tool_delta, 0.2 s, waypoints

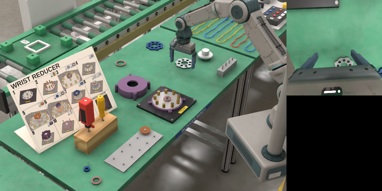R 191 1077 1741, 1 100 0, -83 1 56, 110. Base. Camera 1152, 0 59 81, 100 0 0

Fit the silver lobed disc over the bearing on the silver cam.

R446520512499500481500 B500500500
